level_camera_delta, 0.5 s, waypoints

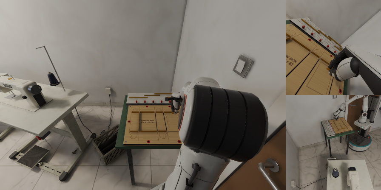R 226 585 617, 5 100 1, 0 -1 100, 0, tips 21 56 176, 33 75 178, 10 74 177, -14 61 80, -31 59 72. Base. Head -23 36. Camera 1473, 0 59 81, 100 0 0

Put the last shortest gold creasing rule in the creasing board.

R562504402498500497500t502517494i498493497m499492496r500500500l501500500 B500500500
